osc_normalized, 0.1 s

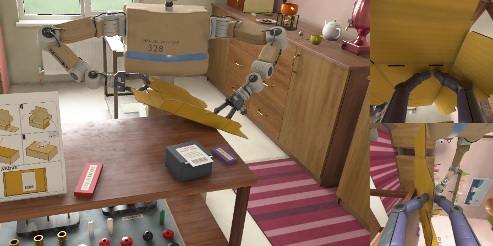R 290 -114 906, 1 100 -7, -1 7 100, 0, tips 0 -11 145, 0 2 145. L 491 157 814, 25 -73 -63, 95 31 1, 5, tips 0 13 144, 0 -8 144. Base. Camera 1860 -245 1497, -88 18 -44, 16 98 6

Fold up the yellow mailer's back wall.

[0.006, -0.029, -0.082, 0.089, 0.014, -0.005, 0.99, 0.000, 0.000, 0.000, 0.000, 0.000, 0.000, 0.001, -0.004, -0.001, 0.000, 0.000, 0.000, 0.82, 0.000, 0.000, 0.000, 0.000, 0.000, 0.000, 0.000, 0.000, 0.000]
